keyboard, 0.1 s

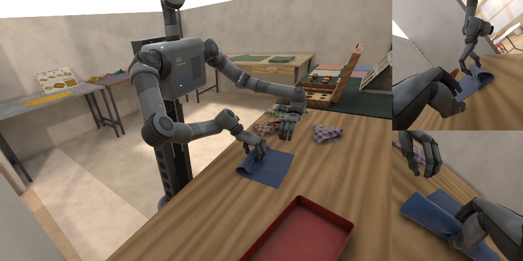R 214 551 735, 14 99 -9, 81 -17 -57, 28, tips 17 20 123, 25 65 125, 6 65 125, -14 62 122. L 376 531 834, -31 85 -43, 49 53 69, 22, tips 17 -28 124, 25 -66 124, 6 -66 125, -14 -67 121. Base. Camera 1379, -5 47 88, 99 11 0

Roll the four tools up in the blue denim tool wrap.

R> j1 x15 thumb 0 1 0
